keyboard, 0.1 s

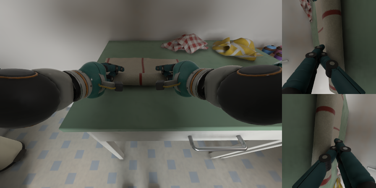R 80 206 273, -27 48 83, -16 -87 46, 0, tips 0 23 143, 12 22 158, -12 21 158. L -87 207 271, 27 48 84, -15 88 -45, 0, tips 0 -24 142, 12 -20 157, -12 -21 157. Base. Head 0 49. Camera 1041, 0 75 66, 100 0 0

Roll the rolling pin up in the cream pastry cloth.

R> thumb 0 2 -1 index 0 -2 -1 L> thumb 0 1 0 middle 0 1 0
